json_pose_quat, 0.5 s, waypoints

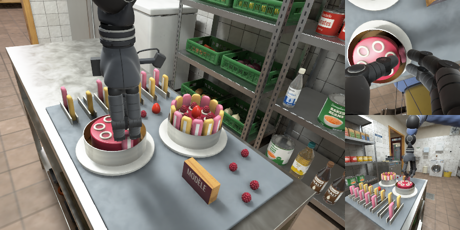R 593 -80 121, 3 -5 -100, -45 -89 3, 15, tips 0 -19 176, 15 18 178, -15 18 178. Base. Camera 370 -438 434, 59 59 -55, 74 -66 9
{"arm": {"position": [0.593, -0.080, 0.121], "rotation": [0.021, 0.973, -0.230, 0.019], "gripper": 0.015, "thumb": [0.000, -0.019, 0.176], "index": [0.015, 0.018, 0.178], "middle": [-0.015, 0.018, 0.178]}, "base": [0.000, 0.000, 0.000]}

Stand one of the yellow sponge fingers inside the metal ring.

{"arm": {"position": [0.607, 0.032, 0.141], "rotation": [0.023, 0.861, -0.508, -0.002], "gripper": 0.020, "thumb": [0.000, -0.022, 0.176], "index": [0.015, 0.020, 0.178], "middle": [-0.015, 0.021, 0.178]}}
